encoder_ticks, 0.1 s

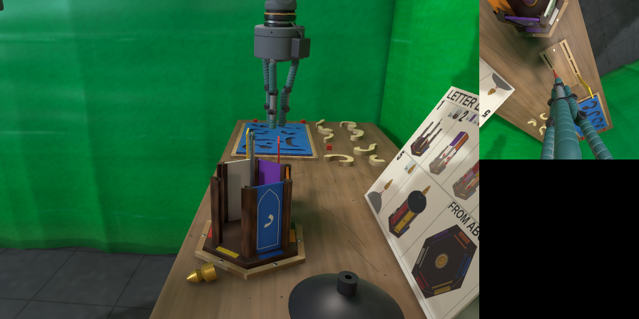R joints 6 40 73 33 -20 84 93, 599 -385 188, 8 2 -100, -27 96 0, 16. Torso joints 891. Base. Camera -200 -404 383, 93 11 -34, 12 -99 0
2118,2502,2883,2429,1821,3003,3106,16,891,0,0,2048

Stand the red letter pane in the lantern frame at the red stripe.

2096,2538,2904,2396,1871,2968,3223,16,891,0,0,2048
